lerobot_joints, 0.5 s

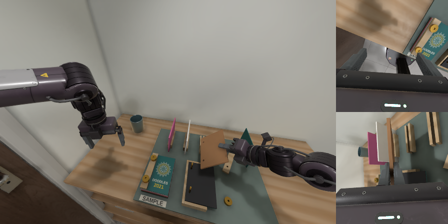R joints 65 107 -87 135 -15 -4 -36, 458 -292 205, 73 38 -57, -22 -65 -73, 7. L joints 133 37 -126 104 -74 30 151, 481 198 264, 0 0 -100, 0 -100 0, 110. Torso joints 831. Base. Camera 141 -11 659, 80 -9 -60, -11 -99 0
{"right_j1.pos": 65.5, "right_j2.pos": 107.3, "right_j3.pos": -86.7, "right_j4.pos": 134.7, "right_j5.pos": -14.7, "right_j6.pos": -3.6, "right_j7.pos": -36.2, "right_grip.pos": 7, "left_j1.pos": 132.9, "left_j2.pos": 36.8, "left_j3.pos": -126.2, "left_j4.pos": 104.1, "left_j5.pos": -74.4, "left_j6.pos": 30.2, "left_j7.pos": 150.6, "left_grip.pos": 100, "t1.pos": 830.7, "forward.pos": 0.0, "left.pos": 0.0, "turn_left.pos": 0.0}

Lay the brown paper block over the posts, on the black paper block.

{"right_j1.pos": 60.9, "right_j2.pos": 107.0, "right_j3.pos": -111.1, "right_j4.pos": 132.9, "right_j5.pos": 20.6, "right_j6.pos": 10.6, "right_j7.pos": -41.9, "right_grip.pos": 0, "left_j1.pos": 132.8, "left_j2.pos": 36.8, "left_j3.pos": -126.3, "left_j4.pos": 104.1, "left_j5.pos": -74.3, "left_j6.pos": 30.0, "left_j7.pos": 150.6, "left_grip.pos": 100, "t1.pos": 831.9, "forward.pos": -0.2, "left.pos": -0.1, "turn_left.pos": 0.0}
